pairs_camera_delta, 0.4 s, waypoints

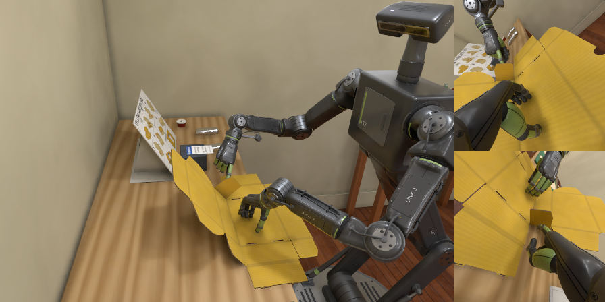R -17 94 1378, -36 79 49, -7 51 -86, 0, tips 31 81 91, 27 143 97, 5 40 64, -10 37 58, -21 38 55. L 92 241 1147, -23 88 41, 31 47 -83, 59, tips 15 -10 124, 21 -84 126, 4 -83 125, -12 -84 122, -27 -83 111. Base. Camera 1565, 2 -88 -47

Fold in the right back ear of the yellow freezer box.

R: position x=-34 y=+20 z=+0 rotation rx=-10.3 ry=-9.4 rz=+2.1 thumb thumb_x=+1 thumb_y=+0 thumb_z=+0 index index_x=+0 index_y=+0 index_z=+0 middle middle_x=+0 middle_y=+0 middle_z=+0 ring ring_x=+0 ring_y=+0 ring_z=+0 little little_x=+1 little_y=+0 little_z=+0 | L: position x=+2 y=+11 z=+3 rotation rx=-0.7 ry=+0.1 rz=-0.6 grip=-15 thumb thumb_x=+4 thumb_y=-6 thumb_z=+1 index index_x=+0 index_y=+5 index_z=+0 middle middle_x=+0 middle_y=-1 middle_z=+0 ring ring_x=+0 ring_y=+0 ring_z=+0 little little_x=+0 little_y=-3 little_z=-1 | base forward=+0 left=+0 turn_left=+0.0
